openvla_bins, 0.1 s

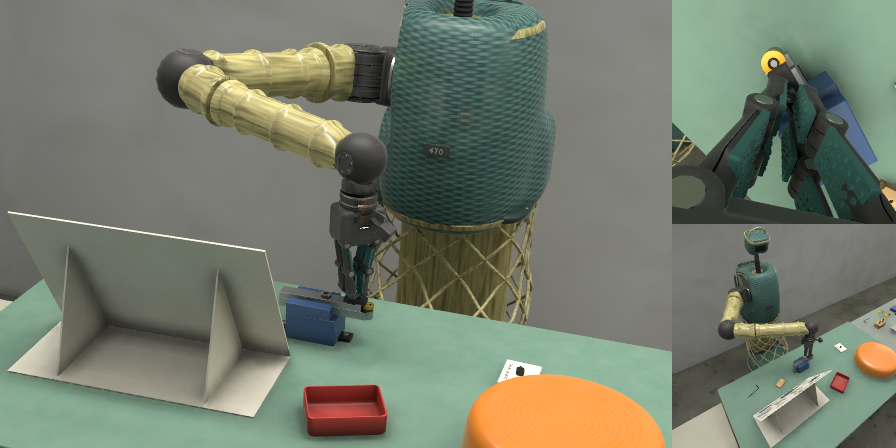R 30 103 1794, -5 92 40, -91 12 -39, 9. Camera 902, 4 -92 -39

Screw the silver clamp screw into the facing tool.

130 128 128 126 163 143 0
